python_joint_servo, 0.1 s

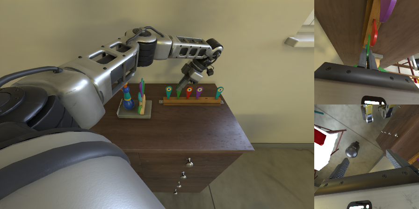R joints 120 52 -71 119 -50 115 -100, 280 -195 352, 0 0 -100, 0 100 0, 110. L joints 91 28 -104 53 -92 108 -23, 518 322 94, -35 36 -87, -72 -70 0, 4. Torso joints 427. Base. Head 45 44. Camera 99 58 445, 51 51 -69, 70 -71 0
right.servo_j([2.100, 0.902, -1.245, 2.071, -0.865, 2.007, -1.752])
right.gripper.move(0.110)
left.servo_j([1.592, 0.488, -1.814, 0.921, -1.611, 1.884, -0.396])
left.gripper.move(0.004)
torso.move(0.427)
base.move(0.000, 0.000, 0.000)
head.move(0.777, 0.763)

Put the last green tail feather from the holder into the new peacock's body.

right.servo_j([2.101, 0.901, -1.245, 2.071, -0.864, 2.006, -1.750])
left.servo_j([1.663, 0.597, -1.755, 1.064, -1.578, 1.870, -0.360])
left.gripper.move(0.000)
head.move(0.775, 0.763)
